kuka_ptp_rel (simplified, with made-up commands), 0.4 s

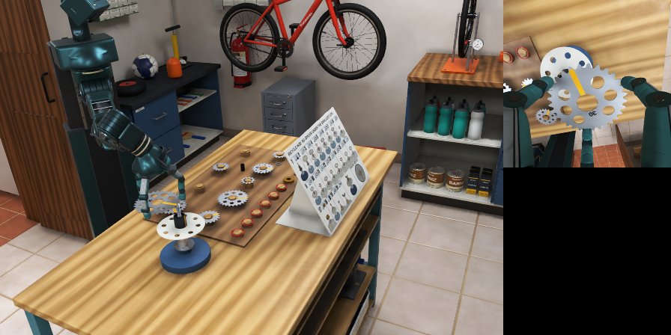R joints 7 79 41 43 -109 113, 677 -3 220, 0 0 -100, -21 -98 0, 117, tips 0 -66 153, 58 33 153, -59 34 153. Torso joints 590. Base. Camera 1780 -279 849, -80 41 -45, 49 87 -7

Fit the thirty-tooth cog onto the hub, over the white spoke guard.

PTP_REL {A1 0.04, A2 -0.14, A3 0.40, A4 0.12, A5 -0.17, A6 0.16}
GRIP(102.1)
SET_middle({middle_x 1.4, middle_y -1.2, middle_z 0.0})
SET_base({forward 0.3, left 0.0, turn_left 4.50})
